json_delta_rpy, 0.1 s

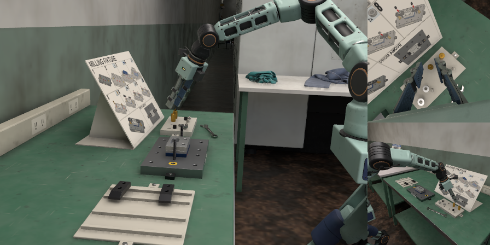R 613 -347 96, 42 -26 -87, -52 -86 1, 34. Base. Camera 413 1092 387, 11 -96 -25, -99 -12 3

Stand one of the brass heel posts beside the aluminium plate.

{"arm": {"position": {"x": -0.1, "y": -0.2, "z": -6.5}}}
